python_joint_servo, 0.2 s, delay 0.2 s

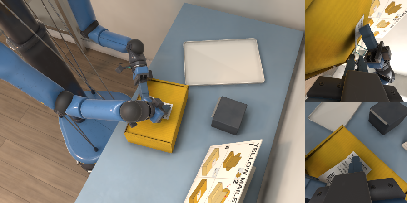R joints -16 26 88 33 -90 -50, 601 55 117, 19 62 -76, 96 -29 0, 0. L joints -5 -10 120 50 -55 56, 510 39 141, 67 -68 -30, 39 -2 92, 13. Torso joints 696. Base. Camera 922 -339 1123, -34 34 -88, 82 56 -10
right.servo_j([-0.271, 0.453, 1.543, 0.578, -1.566, -0.876])
right.gripper.move(0.000)
left.servo_j([-0.086, -0.183, 2.096, 0.871, -0.952, 0.980])
left.gripper.move(0.013)
torso.move(0.696)
base.move(0.000, 0.000, 0.000)

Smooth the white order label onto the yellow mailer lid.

right.servo_j([-0.272, 0.455, 1.528, 0.571, -1.560, -0.884])
left.servo_j([-0.002, -0.243, 2.223, 0.898, -1.072, 0.990])
left.gripper.move(0.025)
